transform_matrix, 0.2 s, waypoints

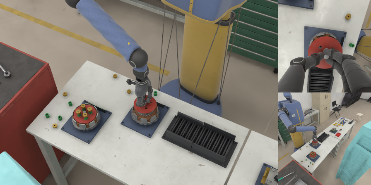R 635 102 145, -6 1 -100, -97 -24 6, 0, tips 0 -12 175, 15 5 176, -15 14 178. Base. Camera 1535 887 1749, -46 -41 -79, -64 76 -3
matrix: 0.238 -0.969 -0.060 0.635 -0.971 -0.239 0.008 0.102 -0.022 0.056 -0.998 0.145; gripper: 0.000; thumb: 0.000 -0.012 0.175; index: 0.015 0.005 0.176; middle: -0.015 0.014 0.178
base: 0.000 0.000 0.000

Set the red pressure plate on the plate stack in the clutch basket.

matrix: 0.257 -0.964 -0.073 0.635 -0.966 -0.259 0.010 0.102 -0.028 0.068 -0.997 0.137; thumb: 0.000 0.003 0.167; index: 0.015 0.001 0.175; middle: -0.015 -0.004 0.170
